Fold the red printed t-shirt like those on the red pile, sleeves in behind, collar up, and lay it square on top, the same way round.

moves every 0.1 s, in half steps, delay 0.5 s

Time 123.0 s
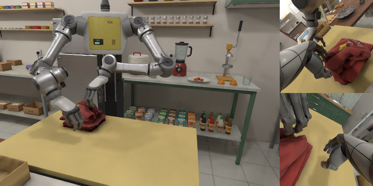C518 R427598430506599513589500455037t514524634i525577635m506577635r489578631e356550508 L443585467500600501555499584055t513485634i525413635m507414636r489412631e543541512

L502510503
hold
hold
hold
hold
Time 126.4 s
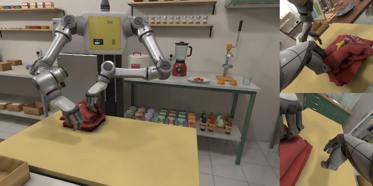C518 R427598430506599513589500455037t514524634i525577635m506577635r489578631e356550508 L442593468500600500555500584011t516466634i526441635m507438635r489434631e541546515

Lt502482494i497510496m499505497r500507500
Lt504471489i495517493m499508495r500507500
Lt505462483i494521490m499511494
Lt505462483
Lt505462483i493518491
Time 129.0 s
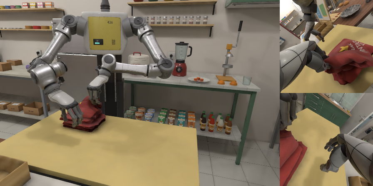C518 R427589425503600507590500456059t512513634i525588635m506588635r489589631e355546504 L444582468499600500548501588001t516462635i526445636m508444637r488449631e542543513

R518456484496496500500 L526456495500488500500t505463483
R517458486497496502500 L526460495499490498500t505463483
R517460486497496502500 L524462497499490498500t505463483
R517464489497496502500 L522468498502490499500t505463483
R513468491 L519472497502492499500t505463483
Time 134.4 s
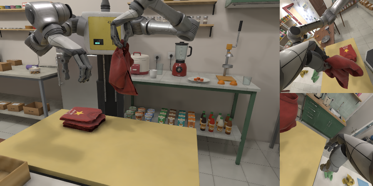C518 R447533399500600500593500464059t512513634i525588635m506588635r489589631e377508476 L481507449500600500599500516000t517461635i526445636m505445636r488449631e568487504

L498498504t505464483
Lt505464483
Lt505464483
Lt505464483
Lt505464483
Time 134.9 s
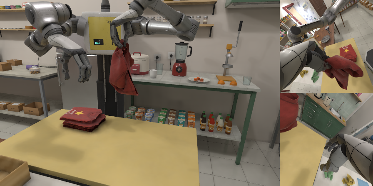C518 R446533399500600500593500464059t512513634i525588635m506588635r489589631e376508476 L481507449500600500599500516000t517461635i526445636m505445636r488449631e568487504

Lt505464483
Lt505464483
Lt505464483
Lt505464483
Lt505464483
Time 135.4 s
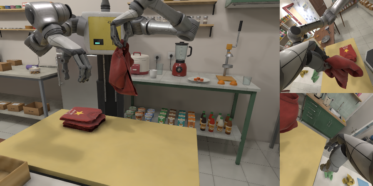C518 R446533399500600500593500464059t512513634i525588635m506588635r489589631e376508476 L481507449500600500599500516000t517461635i526445636m505445636r488449631e568487504

Lt505464483
Lt505464483
Lt505464483
Lt505464483
Lt505464483
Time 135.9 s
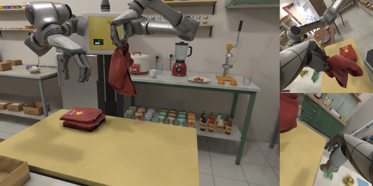C518 R446533399500600500593500464059t512513634i525588635m506588635r489589631e376508476 L481507449500600500599500516000t517461635i526445636m505445636r488449631e568487504

Lt505464483
Lt505464483
Lt505464483
Rt500499500i499501500m500501500r500501500 Lt505464483
R500498507504500500500t499497500i499504500m500503500r500504500 L496496505500506500500t505464483
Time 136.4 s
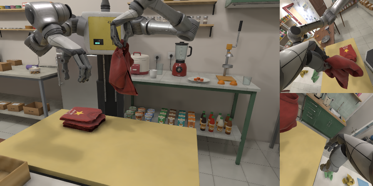C518 R446533399500600500593500464059t512513634i525588635m506588635r489589631e376508476 L481507449500600500599500516000t517461635i526445636m505445636r488449631e568487504

R502500511508500497500m500503500 L495496508500512500500t505464483
R505502511509498496500r500502500 L497496507500516500500t505464483
R506504513509498496500 L497496507500520500500t505464483
R505504516511500495500 L495496508500522500500t505464483
R506504517514500496500 L495496510500522500500t505464483
R509502518514498496500 L495496510499524498500t505464483
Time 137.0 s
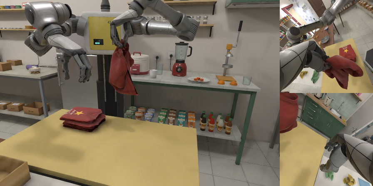C518 R447533400501600502593500464062t512512634i524590635m506590635r488591631e376508476 L481507449500600500599500513000t517461635i526445636m505445636r488449631e568487504

R510502520514498496500 L496496512501526497500t505464483
R509504521516498495500 L496496512502526499500t505464483
R507506519517498494500 L495494510500528500500t505464484
R509506521517498494500 L495494510500530500500t505464484
R510506520517500494500 L494496513500530500500t505464483
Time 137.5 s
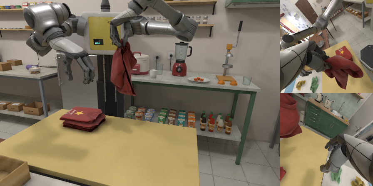C518 R449535404504599513594501465065t512510634i524592635m506591635r488592631e379508476 L481507451499600500600501494000t517461635i526445636m505445636r488449631e566487502

R511506521517500494500 L494496513502530499500t505464483
R510506522517498494500 L494496513502532499500t505464483e475492480
R510508522518498495500 L496494512500532500500t505464484
R511508524520498494500 L494494513500532500500t505464483
R511508524519498493500 L494496513501532497500t505464483
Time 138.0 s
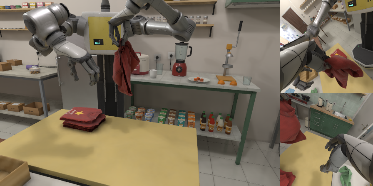C518 R452537409509596528594501467065t512510634i524592635m506591635r488592631e382508476 L480506453500600500595500468000t517461635i526445636m505445636r488449631e561488498

R510508522517498494500 L496496512501532497500t505464483e478488484
R511508524518498495500 L494494513500532500500t505464484e480470484
R512506523520500494500 L494494513500532500500t505464484e485468488
R510506522519500493500e522486498 L496494512500532500500t505464483e482466488
R511506524517498494500e529490500 L495496510500530500500t505464483e482464488
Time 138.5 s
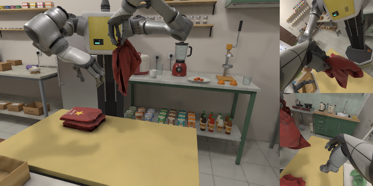C518 R456539414514589544595501469065t512510634i524592635m506591635r488592631e386508476 L479505456499600500581501441000t517460635i526445636m505445636r488449631e557487494

R510508522516498495500 L493496512499530498500t505465483e480468487
R510506522516498495500 L494494513499530498500t504465484e482466490
R508504523516498495500 L496496512500528500500t504465484e482468490
R508506523516500495500 L498496511502526499500t504465484e479468490
R509506521514500496500 L497496509502524499500t504465484e480468491
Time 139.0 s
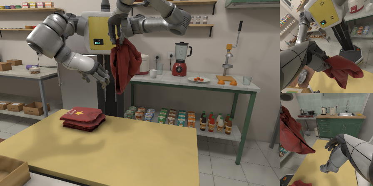C518 R460542420518579559595501470065t512510634i524592635m506591635r488592631e391507476 L479505459499600500560500420000t517460635i527445636m505445636r488449631e553479491

R507504519514498496500 L494494509500522500500t504465484e480468491
R506504520513498494500 L495496510500522500500t504465484e485474495
R504504521511500495500 L498496511499520498500t504465484e484482494
R504502521511500498500 L497494509499518498500t504465484e484488494
R503500519508500497500e537462498 L495496508500516500500t504465484e482490495
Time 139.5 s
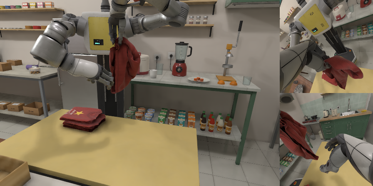C518 R463544425521568571596501471065t512510634i524592635m506591635r488592631e396508476 L478504461500600500537500407000t517460635i527445636m505445636r488449631e549470489

R501498516503500498500e528470499 L496496505500510500500t504465484e488494496
R498496516 Lt504465484e493502497
Re501496497 Lt504465484
Lt504465484
Lt504465484
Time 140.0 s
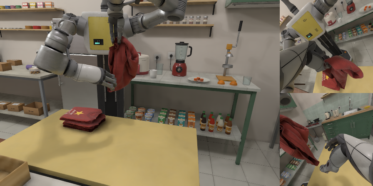C518 R466545428523558578596500472065t512510634i524592635m506591635r488592631e403503476 L477504463500600500519500402000t517460635i527445636m505445636r488449631e546463488

Lt504465484
Lt504465484
Lt504465484
R494496513500500500500 Lt504465484
Lt504465484
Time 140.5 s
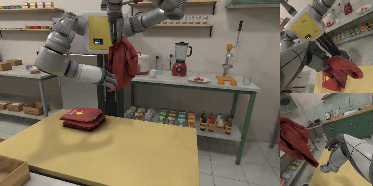C518 R466545429523557579596500472065t512510634i524592635m506591635r488592631e406498476 L477503463500600500516500401000t517460635i527445636m505445636r488449631e545462488

R496496512 Lt504465484
Lt504465484
Lt504465484
Lt504465484
Lt504465484
Re494514502 Lt504465484
R497500518502500499500e475538502 Lt504465484
R498506530506500498500e458556505 Lt504465484
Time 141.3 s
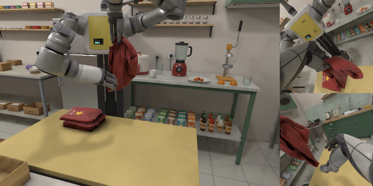C518 R466545429523557579596500472065t512510634i524592635m506591635r488592631e406498476 L477503463500600500516500401000t517460635i527445636m505445636r488449631e545462488

R500510538511500498500e464552511 L497498502t504465484
R500512540512500497500e477544512 Lt504465484
R504514540511500495500 Lt504465484
R506514539513502494500 Lt504465484
R506514539512502497500 Lt504465484
R506516539511500498500 Lt504465484
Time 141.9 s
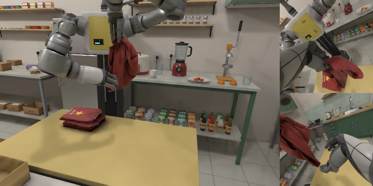C518 R467546431522555580596500473065t512510634i524592635m506591635r488592631e400506477 L477503463500600500516500401000t517460635i527445636m505445636r488449631e545462488

R505514537508500497500 Lt504465484
R506512534505500497500 Lt504465484
R504510533503500498500 Lt504465484
R505508530503500498500 Lt504465484
R505506526 Lt504465484
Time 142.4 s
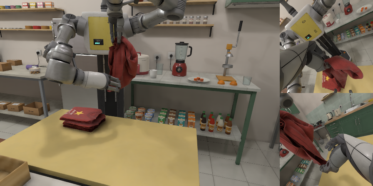C518 R469551441524546586596501472065t512510634i524592635m506591635r488592631e393520481 L477503463500600500516500401000t517460635i527445636m505445636r488449631e545462488

R503504519502500499500 Lt504465484
R500500512 Lt504465484
Lt504465484
Lt504465484
Lt504465484
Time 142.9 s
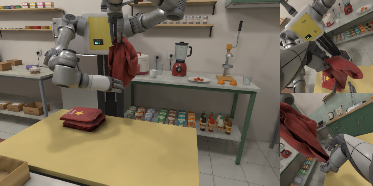C518 R471554449525541587596500473065t512510634i524592635m506591635r488592631e390530486 L477503463500600500516500401000t517460635i527445636m505445636r488449631e545462488

R499498503 Lt504465484
Lt504465484
Lt504465484
Lt504465484
Lt504465484
Rt501504500i500496500m500497500r500497500 Lt504465484
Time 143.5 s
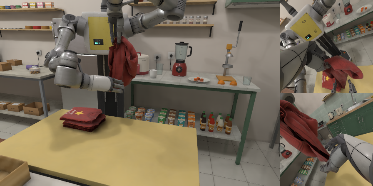C518 R471554451525541588596500473065t512510634i524592635m506591635r488592631e389532488 L477503463500600500516500401000t517460635i527445636m505445636r488449631e545462488

Rt501506500i500494500m500495500r500495500 Lt504465484
Rr500495500 Lt504465484
Rt501504500i500495500m500495500r500495500 Lt504465484
Rt501504500i500495500m500495500r500495500 Lt504465484
Rm500495500r500495500 Lt504465484
Rt501503500i501496500m500495500r500495500 Lt504465484
Rt501503500i501496500m500495500r500495500 Lt504465484
Rt501504500i500496500m500495500r500495500 Lt504465484
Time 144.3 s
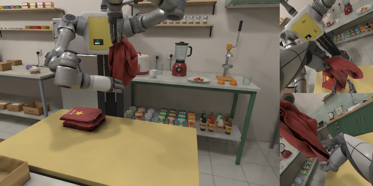C518 R471555451525541588596500473055t513515634i524587635m506587635r489588631e389532487 L477503463500600500516500401000t517460635i527445636m505445636r488449631e545462488

Ri500496500m500495500r500495500 Lt504465484
Rt501504500i500496500m500495500r500495500 Lt504465484
Ri500496500m500495500r500495500 Lt504465484
Rt501503500i500496500m500495500r500495500 Lt504465484
Rt501503500i500496500m500495500r500495500 Lt504465484
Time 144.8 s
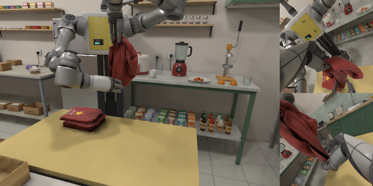C518 R471555450525541588596500473044t514520634i525580635m506580635r489580631e389532487 L477503463500600500516500401000t517460635i527445636m505445636r488449631e545462488

Rt501504500i500496500m500495500r500495500 Lt504465484
Ri500496500m500495500r500495500 Lt504465484
Rt501504500i500496500m500495500r500495500 Lt504465484
Ri500496500m500495500r500495500 Lt504465484
Rt501504500i500496500m500495500r500495500 Lt504465484
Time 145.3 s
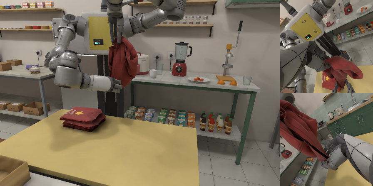C518 R471555450525541588596500473032t514525634i525574635m506572635r489572631e389532487 L477503463500600500516500401000t517460635i527445636m505445636r488449631e545462488

Rt501504500i500496500m500495500r500495500 Lt504465484
Ri500496500m500495500r500495500 Lt504465484
Rt501504500i500496500m500495500r500495500 Lt504465484
Ri500496500m500495500r500495500 Lt504465484
Rt501504500i500496500m500495500r500495500 Lt504465484
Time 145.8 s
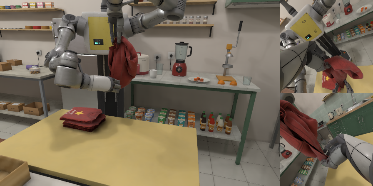C518 R471555450525541588596500473019t515530634i525568635m506564635r489565631e389532487 L477503463500600500516500401000t517460635i527445636m505445636r488449631e545462488

Rt501504501i500496501m500495500r500495500 Lt504465484
Ri500496501r500496500 Lt504465484
Rt501504501i500494500 Lt504465484
Rt501506499i500492498 Lt504465484
Rt501508499 Lt504465484
